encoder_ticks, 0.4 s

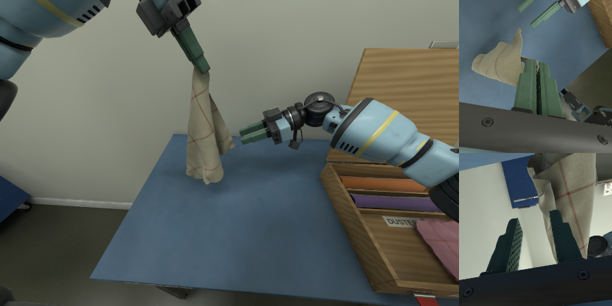R joints 112 29 -81 74 -37 59 110, 585 -5 180, -13 92 -38, -99 -14 0, 32. L joints 137 26 -66 74 111 -100 -165, 543 92 374, 7 -44 -89, -71 -65 27, 2. Torso joints 380. Base. Head 5 42. Camera 207 7 449, 74 6 -67, 9 -100 0
3324,2382,1132,2896,1632,2716,3300,32,3610,2341,1299,2894,3308,909,176,2,380,0,0,2048,2104,2525

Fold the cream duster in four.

3320,2343,1119,2893,1616,2679,3312,35,3610,2341,1299,2894,3308,909,175,0,380,0,0,2048,2103,2525
